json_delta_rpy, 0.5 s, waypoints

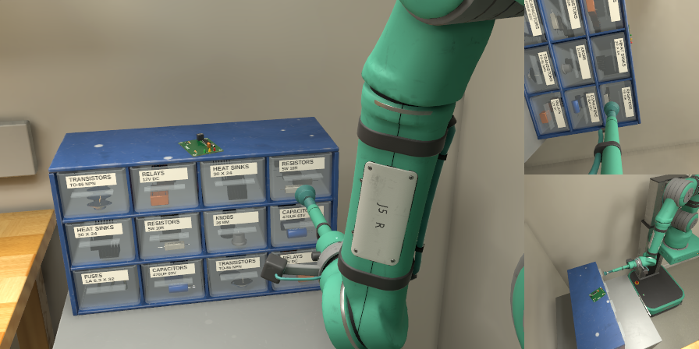R 140 -569 197, 0 -100 0, 0 0 100, 40. Camera 321 256 581, -13 -92 -38, -99 15 -2

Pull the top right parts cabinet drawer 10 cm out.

{"arm": {"position": {"x": -1.0, "y": -32.3, "z": 0.0}, "rotation": {"roll": 0.0, "pitch": 0.0, "yaw": -0.4}, "grip": 0.00}}
